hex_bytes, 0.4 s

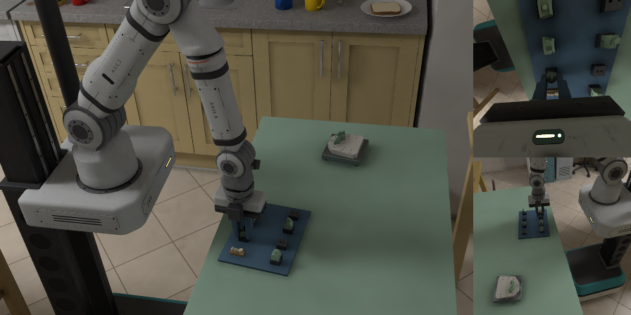R -54 931 950, 0 100 0, 94 0 -33, 19. Base. Camera 968, -5 60 80, 100 8 0

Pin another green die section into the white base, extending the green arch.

801803790800800800FEF800800800
